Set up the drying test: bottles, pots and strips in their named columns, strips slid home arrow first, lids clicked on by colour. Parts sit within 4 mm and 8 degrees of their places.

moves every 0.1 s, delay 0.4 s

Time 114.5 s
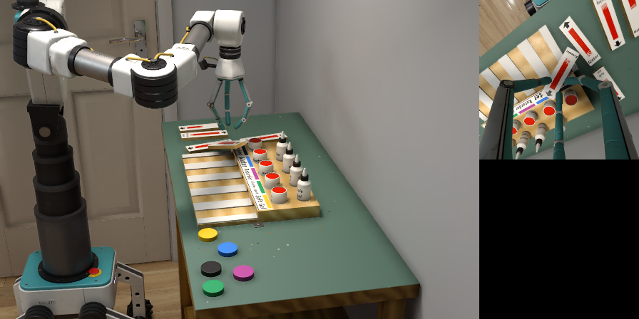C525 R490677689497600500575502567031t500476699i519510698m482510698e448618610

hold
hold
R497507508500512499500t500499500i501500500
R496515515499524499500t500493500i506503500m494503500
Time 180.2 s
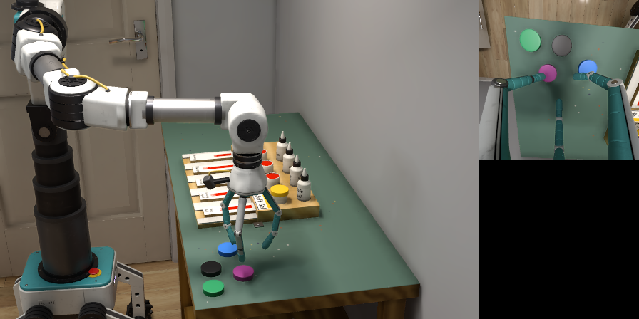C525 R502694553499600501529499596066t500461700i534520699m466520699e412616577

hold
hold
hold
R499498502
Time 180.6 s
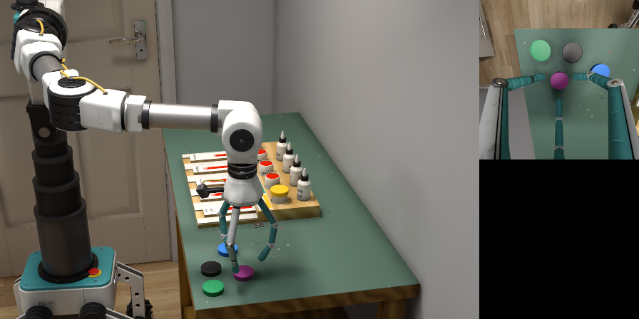C525 R500695547500600500535500594066t500461700i534520699m466520699e412616577

hold
R499498502
hold
R499499502
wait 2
R498508501
R498517501
R498522501
R499519501
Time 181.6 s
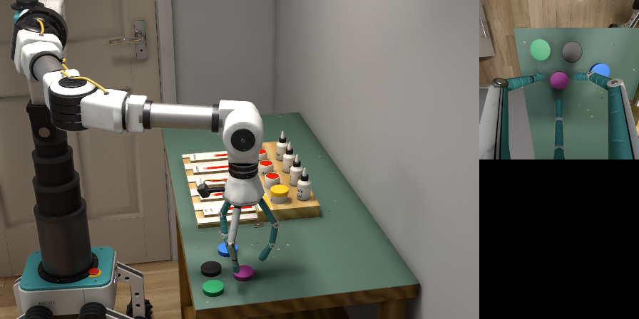C525 R500695548500600500535500594066t500461700i534520699m466520699e412616577

R499511501
hold
R498499501
hold
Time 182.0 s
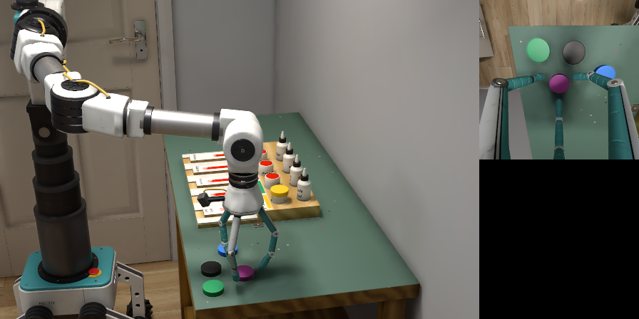C525 R500701548499600500535500594066t500461700i534520699m466520699e412618577

hold
Rt500503500i498499500m502499500
Rt500509500i493496500m507496500
Rt500512500i490494500m510494500
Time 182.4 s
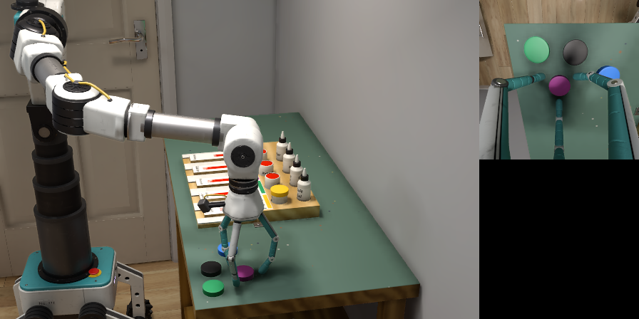C525 R500704547499600500535500594066t500461700i534520699m466520699e413619578

Rt500506500i490494500m510494500
Rt500505499i495497499m506497499
Rt500503500i499500500m501499500
Rt500505499i496498499m504498499
Rt500507499i490495498m510494498
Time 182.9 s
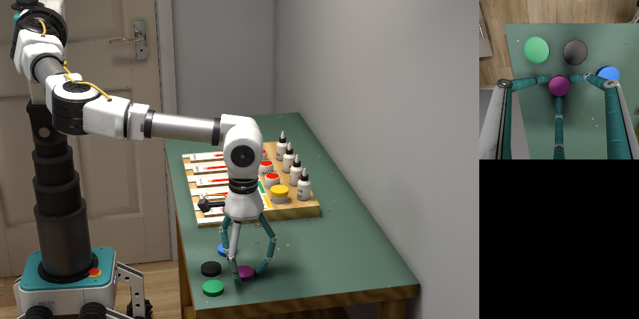C525 R500704547500600500535500594047t500471700i526515699m473515699e413619578

Rt500511497i485491496m516491496
Rt500510497
R499496502
R499486506500502499500i486493496e502496500
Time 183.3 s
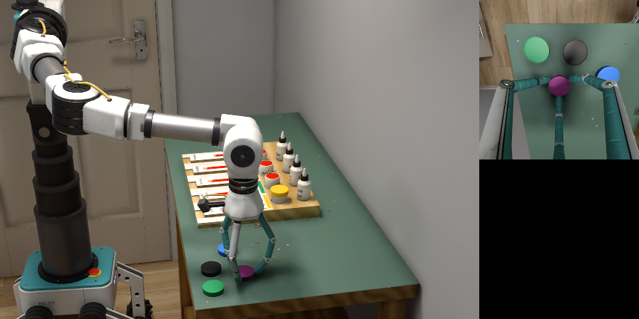C525 R500704547500600500535500594042t500473699i524514699m475514699e413619578

R500475513500504499500e500490498
R502468529500507500500e498489498
R504468544500508500500
R506473555500509500500
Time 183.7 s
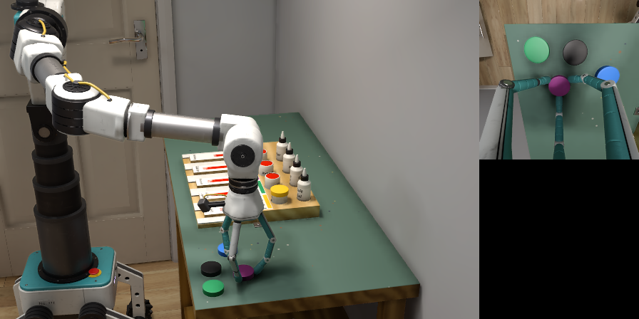C525 R500703548500600500535500594040t500474699i523513699m477514699e413619578

R507479560500509500500
R507485563500509500500
R507489564500509500500
R507490564501510501500
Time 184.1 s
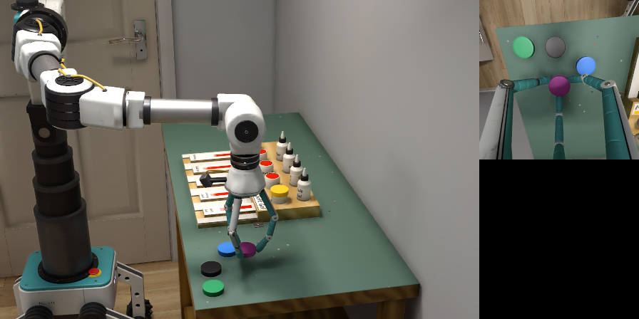C525 R502693558500600500543500590040t500474699i523513699m477514699e410615576

R507490563501510500500
R507491563501509500500i485494496
R507491563500509500500e519500512
R507491564500509500500
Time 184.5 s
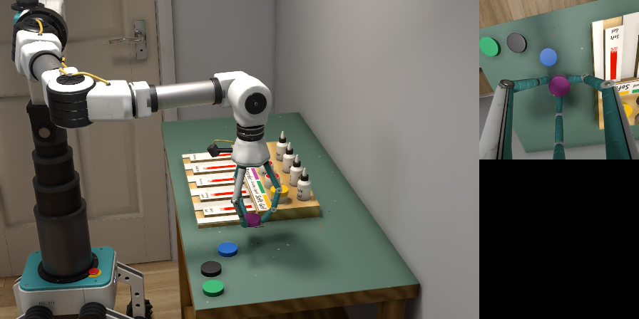C525 R505688581500600499553501585040t500474699i523513699m477514699e411614577

R507490564500510500500
R507491564501509500500
R507491563501509500500m515493495
R507491563501509500500
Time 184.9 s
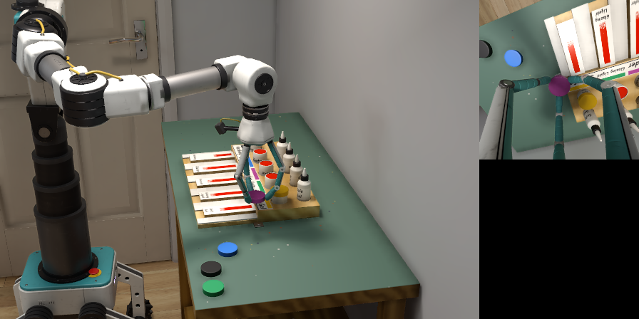C525 R508685603500600500563500578040t500475699i522514699m476514699e417615580

R507492563500509500500e530500526
R508495563500509500500
R507500561500509500500
R505509550501508500500
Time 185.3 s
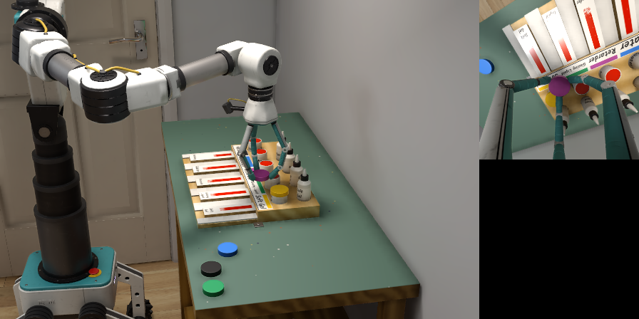C525 R511682626500600500571500570040t500475699i523514699m476514699e427616586

R503516535501507500500
R501514518
hold
R499501502
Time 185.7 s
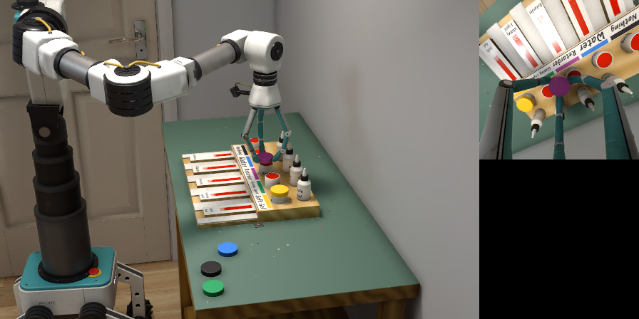C525 R514681646500600500578500563040t500475699i523514699m477514699e437616596

hold
hold
hold
hold
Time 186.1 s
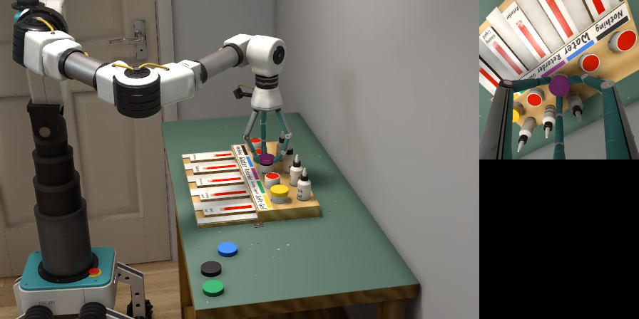C525 R515686655500600501582500558040t500475699i523514699m477514699e441619601

R498498500
R498498500499500500500
R499499500
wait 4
R499500502t500508499m515493496
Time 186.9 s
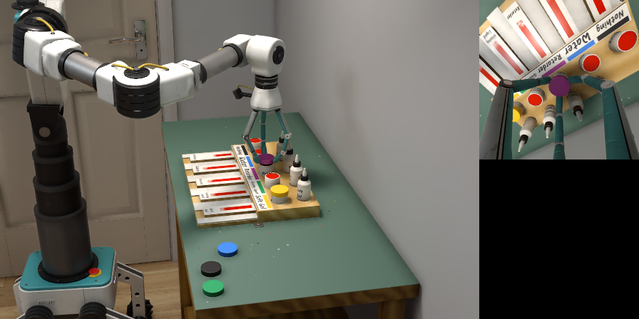C525 R515686655500600500582500558040t500475699i523514699m477514699e441619601

R499502503
R499504503
R499505502
R499505501
R499505501t500508498i485495496
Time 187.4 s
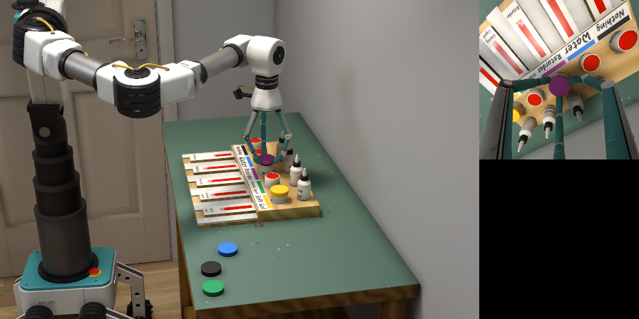C525 R516686655500600500582500558040t500475699i523514699m477514699e441619601

R499505501
hold
R499501501
hold
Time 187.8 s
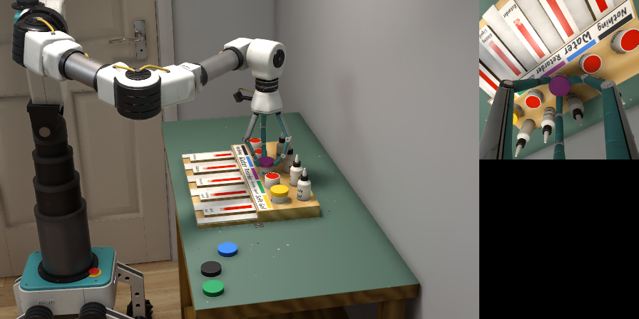C525 R516689655500600500582500558040t500475699i523514699m477514699e441620601

Ri485493496
hold
Rt500507498i487494496m513494496
Rt500503500i495498499m505498499
R499499501t500499500i500501500m499500500
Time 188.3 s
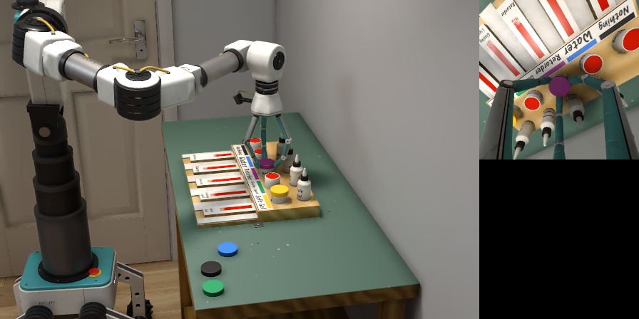C525 R516690655500600500582500558040t500475699i522514699m476514699e441621601

R499498500i501501500m499500500
Rt500498500i501501500m499501500
Rt500498500i502501500m499501500
R499498501t500495500i504502500m496502500
R499497501t500489500i509504500m491505500
R498495501t500490500m493504500
R497487501500494500500
R495480502500486500500
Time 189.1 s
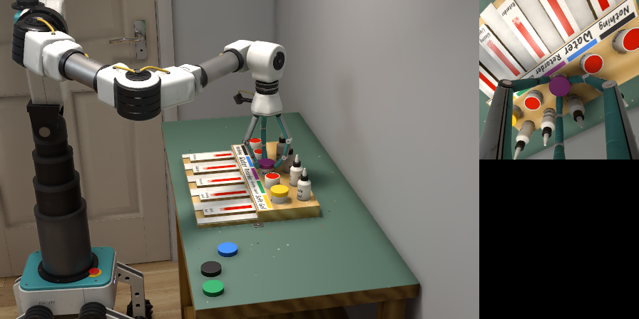C525 R516690655500600500582500558045t500472699i525516699m474516699e441621601

R482482503500480499500m499500500e493491490
R468492505500479499500e486495483
R469504504500484500500e486500484
R483512502
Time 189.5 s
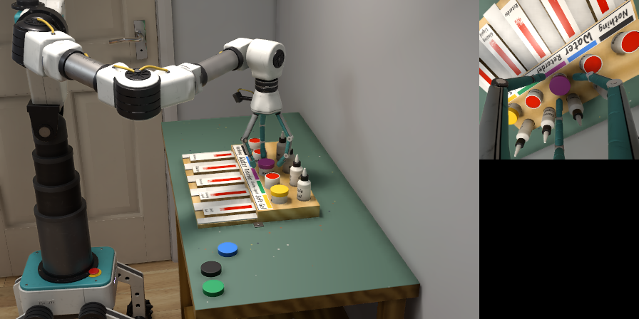C525 R515689655500600500581500559064t500462699i533519699m467520699e441620601

R496518501
R500521501
R498519501
Rm497503503
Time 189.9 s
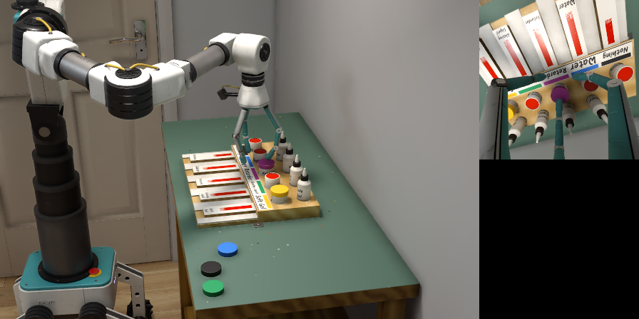C525 R507686656501600500563500577064t500461699i533519699m466520699e437618597

Rm497504505
Rm496505506
Rm495505507
R497514500m494506507
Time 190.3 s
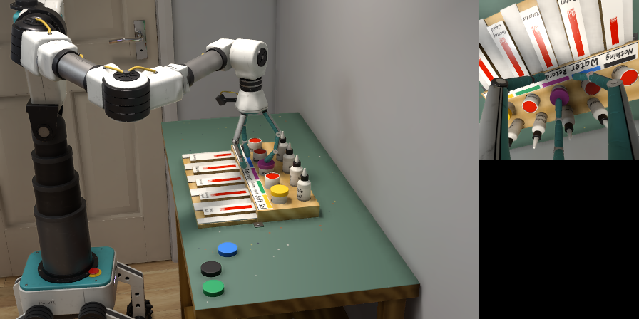C525 R507689656503600500563498578063t500461699i533519699m468517696e437620596

R498507500m494507507
R499497500m493508507
R498489492500499505500m492508506
R497483481500498504500
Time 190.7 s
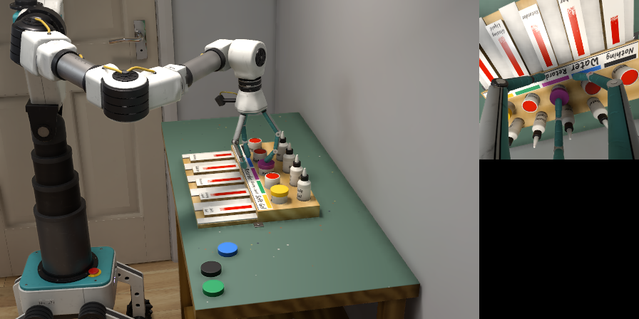C525 R507689656505600500563497578062t500461699i533519699m469516696e436620596

R493484465500497502500m492505502
R490488452500496501500m501498498
R487497443500495501500m504496496
R487502440500495501500m505495496e467495473
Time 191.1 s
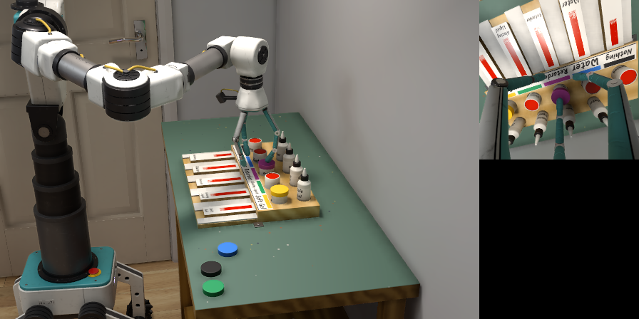C525 R507687656502600500562499578064t500461699i533519699m467521702e437619596

R488504440500495500500e467494475
R488505440500495500500e467494477
R488506441500495500500
R488506441499495500500
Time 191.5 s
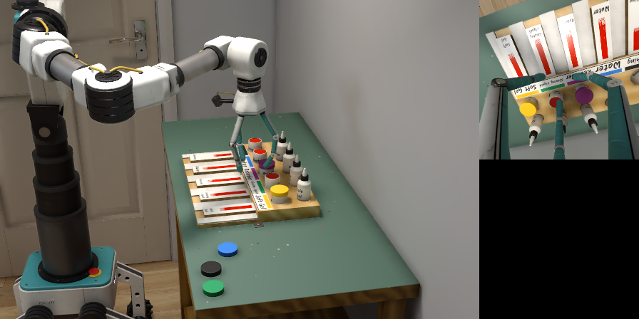C525 R504684637500600500558500582066t500461699i533519699m465521701e429617588

R488505441499495500500
R488505440499495500500
R488505440500495500500
R488506441500495500500
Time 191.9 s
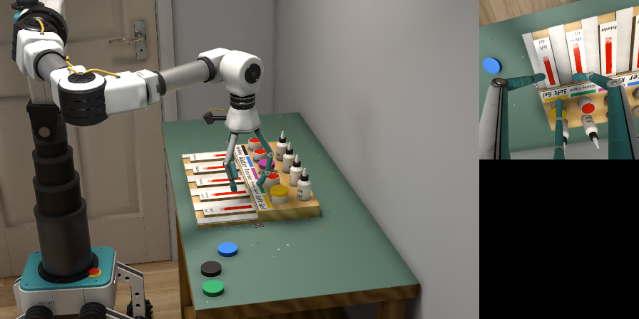C525 R500686615500600501553500585065t500461699i533519699m466520699e416615579

R488506441500495500500
R488505441499495500500
R488505440499495499500
R488505440499495499500
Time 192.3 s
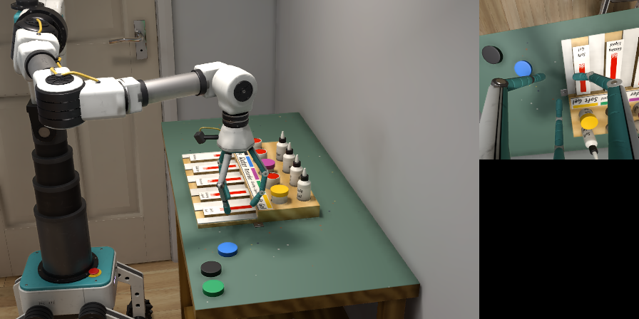C525 R496688593500600501547500588065t500461699i533519699m466520699e406614574

R488505440499495500500
R488505441499495500500
R488506441500495500500
R488505441500495499500
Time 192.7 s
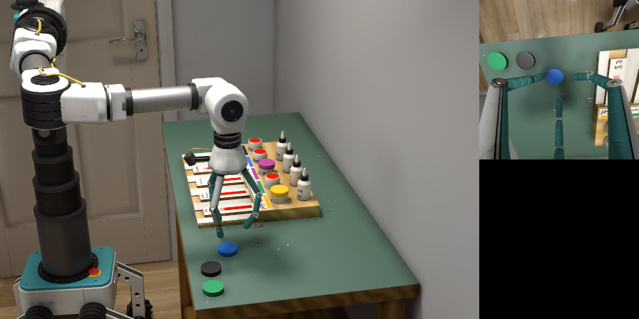C525 R492691574500600501542500591065t500461699i533519699m466520699e399613571

R489504448499496500500e510499503
R490503458499496500500e511501504
R494500474
R496500488
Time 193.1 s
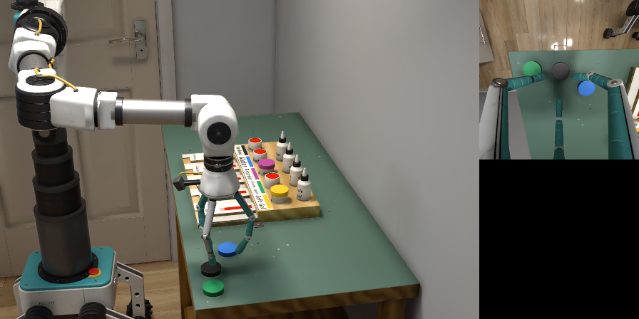C525 R487693549500600501535499594065t500461699i533519699m466520699e397613571

hold
hold
hold
hold
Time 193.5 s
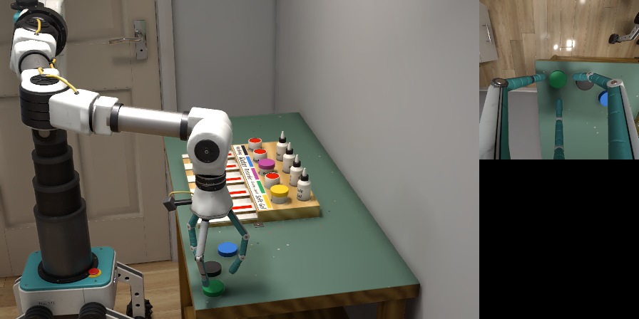C525 R484695535500600501531499595065t500461699i533519699m466520699e399613571

hold
R499498502
hold
hold
R498507502
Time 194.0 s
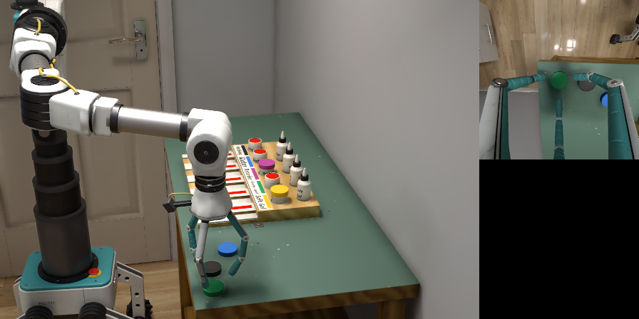C525 R484695534500600500531500595065t500461699i533519699m466520699e399613571

R498516501
R498521501
R499519501
R499511501
R498504501
hold
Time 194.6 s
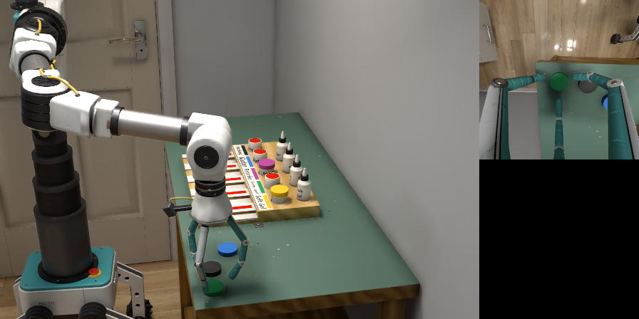C525 R484698534500600500531500595065t500461699i533519699m466520699e399614571

hold
hold
Rt500505500i496497500m505497500
Rt500511500i491494500m510495500
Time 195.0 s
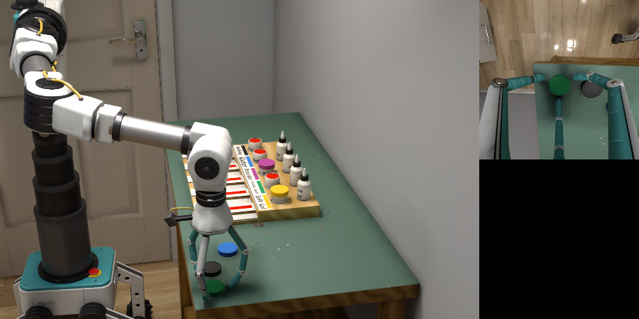C525 R484703534500600500531500595065t500461699i533519699m466520699e400615572

Rt500512500i490494500m510494500
Rt500502500i497498500m503498500
Rt500506499i491495498m509495498
Rt500510497i487493496m513492496
R499492504500502500500t500512497i486492496m514492496
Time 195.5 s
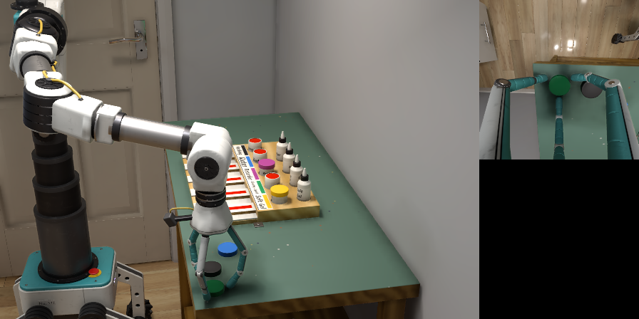C525 R484703534500600500531500595050t500469699i528516699m473516699e400615572

R501481508500505500500
R505471519500509500500t500509498m514492496
R509467534500513500500
R514470548499516500500
R517476556499517500500
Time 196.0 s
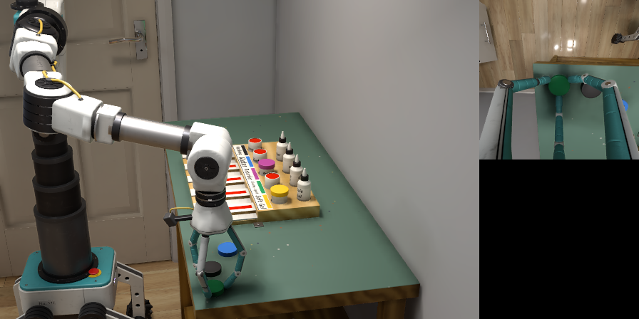C525 R484703534500600500531500595041t500473699i523513699m476514699e400615572

R518482559500517500500
R518487560501517500500
R518490560501517500500e518501507
R518490560500517500500i486494496e519500508
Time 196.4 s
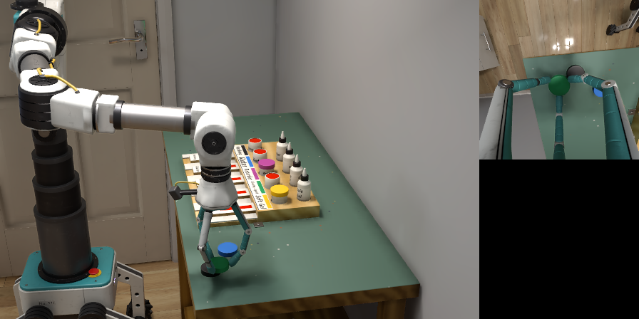C525 R488693544500600500545500589040t500474699i523513699m477514699e398613571

R518490560500516500500
R518491560500517500500
R518491560501517500500
R518491560501517500500
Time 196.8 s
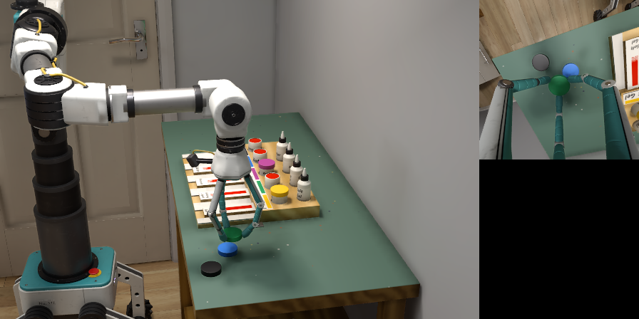C525 R495688565500600500563500577040t500474699i523513699m477514699e402613572

R519490560501517500500
R519491560500517500500
R518491561500517500500e530501520
R518491561500516499500e531500522
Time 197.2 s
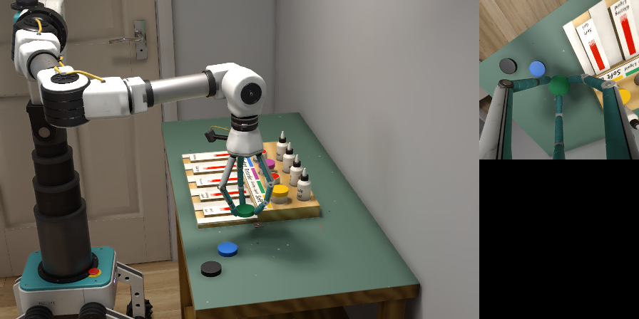C525 R501685584500600499576501565040t500474698i523514699m476513699e410614576

R518493560500516499500e531502524
R518498560500517500500i487492496m514494496e532503527
R516505553500516500500e529506526
R512513540500513500500
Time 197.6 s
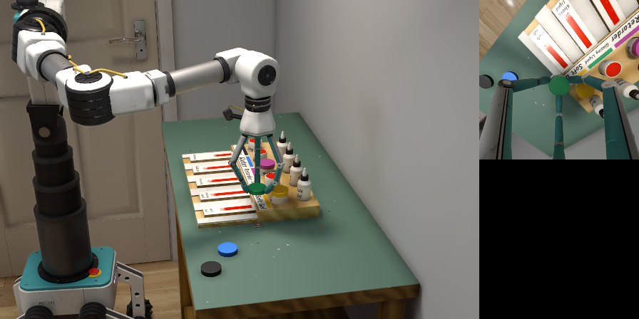C525 R510682609500600500590500545040t500474698i523514699m476513699e421615582

R506515525501509499500
R502510511501505499500
hold
hold
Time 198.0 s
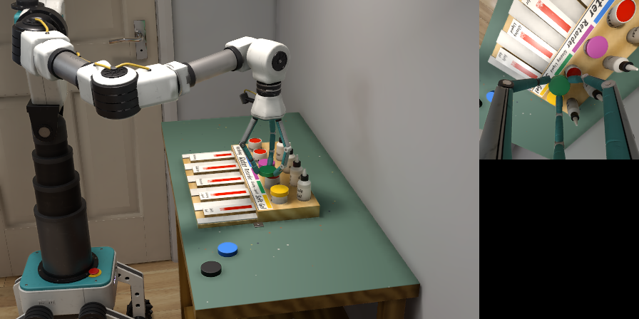C525 R517682630500600500597500525040t500474698i523513699m477514699e433615592

R499499501i486494496m514492496
hold
hold
hold
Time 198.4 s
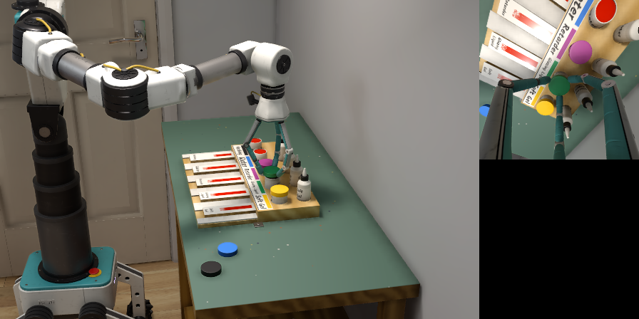C525 R519686636500600500599500517040t500474698i523513699m477514699e436618595

R498499500
hold
hold
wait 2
R500500502
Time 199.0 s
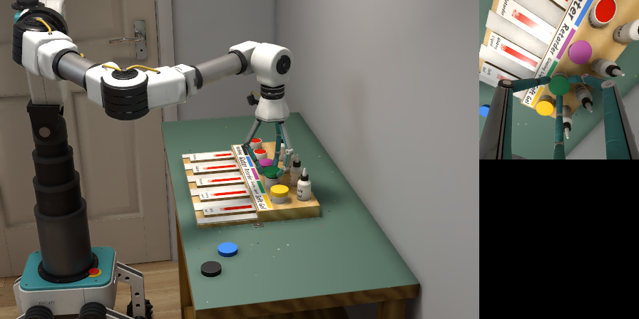C525 R519686636500600501599500517040t500474698i523513699m477514699e436618595

R501502503499500500500
R501504503
R501505502
R500505501500500500500
R499505501
R498505501
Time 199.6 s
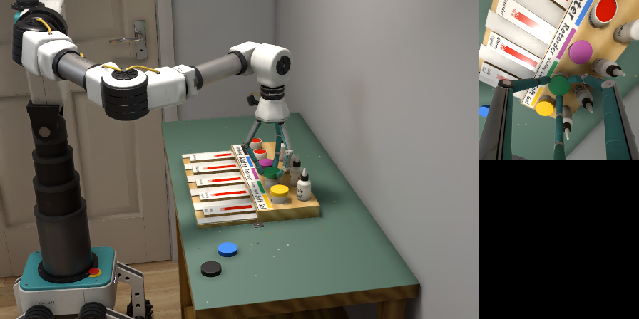C525 R519687636500600501599500517040t500474698i523513699m477514699e436618595

R498503501i486495497m514491496
hold
R499500501
hold
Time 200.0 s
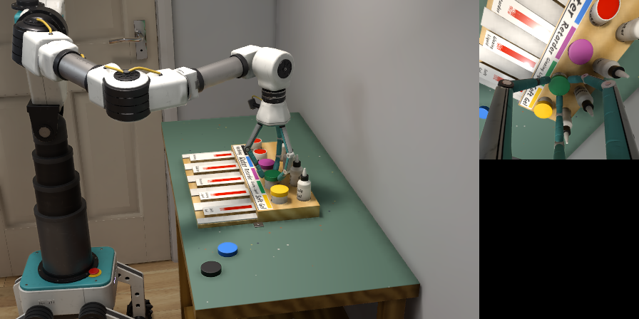C525 R519689636500600500599500517040t500474698i523513699m477514699e436619596

hold
Rt500505499i492496498m509495498
R499499501t500501500i499499500m502499500
Rt500499500i501500500m499500500
